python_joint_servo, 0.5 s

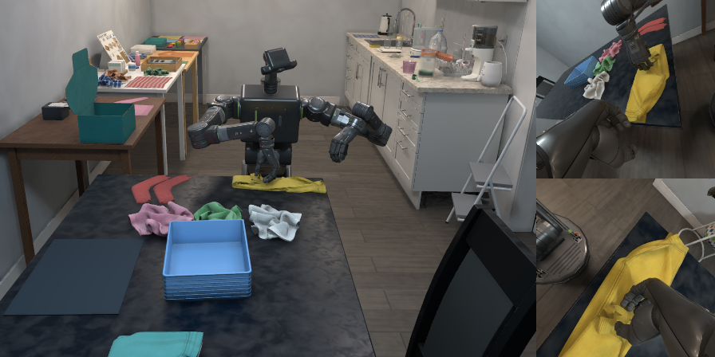R joints 95 18 -74 96 83 -99 -14, 477 -39 797, 0 -53 -85, 2 85 -53, 26, tips 15 26 124, 21 68 125, 4 68 126, -13 68 122, -28 71 109. L joints 63 65 -22 113 96 -88 -15, 468 289 882, 0 0 -100, -57 82 0, 31, tips 15 -24 124, 21 -70 126, 4 -70 125, -13 -71 122, -28 -72 109. Torso joints 132. Base. Camera 2601 -64 1632, -93 2 -37, 2 100 2
right.servo_j([1.657, 0.315, -1.292, 1.671, 1.443, -1.720, -0.236])
right.gripper.move(0.026)
right.move_thumb(0.015, 0.026, 0.124)
right.move_index(0.021, 0.068, 0.125)
right.move_middle(0.004, 0.068, 0.126)
right.move_ring(-0.013, 0.068, 0.122)
right.move_little(-0.028, 0.071, 0.109)
left.servo_j([1.102, 1.129, -0.376, 1.969, 1.673, -1.539, -0.270])
left.gripper.move(0.031)
left.move_thumb(0.015, -0.024, 0.124)
left.move_index(0.021, -0.070, 0.126)
left.move_middle(0.004, -0.070, 0.125)
left.move_ring(-0.013, -0.071, 0.122)
left.move_little(-0.028, -0.072, 0.109)
torso.move(0.132)
base.move(0.000, 0.000, 0.000)

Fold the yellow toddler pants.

right.servo_j([1.684, 0.227, -1.284, 1.604, 1.461, -1.684, -0.209])
right.gripper.move(0.029)
right.move_thumb(0.015, 0.024, 0.124)
right.move_index(0.021, 0.069, 0.125)
right.move_middle(0.004, 0.069, 0.126)
right.move_ring(-0.013, 0.069, 0.122)
left.servo_j([1.104, 1.129, -0.377, 1.970, 1.673, -1.540, -0.268])
left.move_little(-0.028, -0.073, 0.109)
